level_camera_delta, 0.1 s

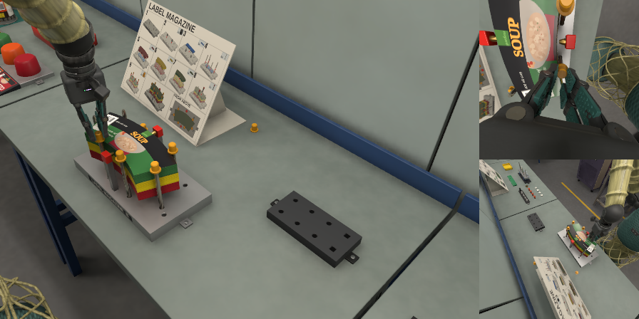R -330 609 813, 0 100 -1, -87 0 -49, 16. Base. Camera 784, 0 65 76, 100 -1 0

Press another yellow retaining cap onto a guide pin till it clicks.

R500507500500500500492 B500500500
